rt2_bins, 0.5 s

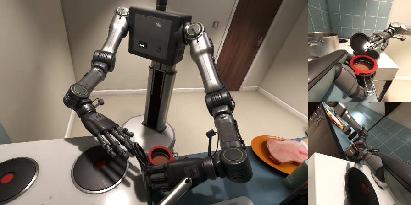R 768 252 936, 22 41 -89, -4 91 41, 34, tips 66 123 88, 31 168 119, 5 182 122, -21 169 121, -47 144 105. L 715 433 934, -22 -61 -76, -86 49 -15, 81, tips 18 -8 148, 25 -108 149, 5 -106 149, -15 -103 145, -32 -101 131. Camera 1036 530 1431, -74 -36 -56, -51 85 12

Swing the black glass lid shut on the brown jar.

0 121 139 145 128 128 128 179 128 128 128 128 127 128 128 128 128 128 128 128 128 128 128 128 128 128 128 128 128 107 128 128 128 128 128 128 128 128 128 128 128 128 128 128 128
